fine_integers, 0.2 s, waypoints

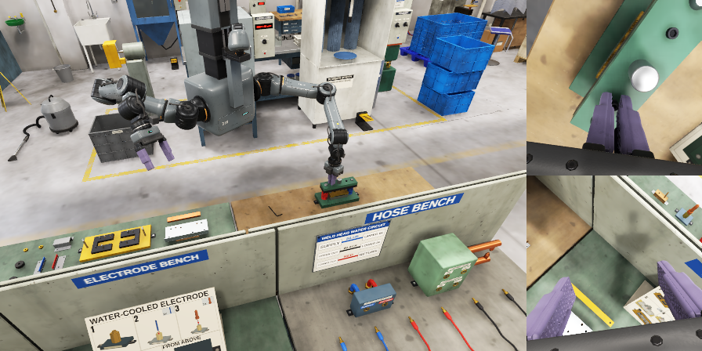R 301 -520 1444, 59 -1 -81, 34 -90 26, 94. L 515 293 988, 0 0 -100, 100 -8 0, 9. Base. Camera 1206 -856 2072, -58 53 -62, 69 72 -3
30092,-52047,144358,27843,6296,9068,9400,51490,29292,98768,23057,21273,2,870,0,0,0

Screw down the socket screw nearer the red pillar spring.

30110,-51989,144352,27844,6293,9067,9400,51553,29373,98768,27386,15300,-11,0,-7,-5,-1
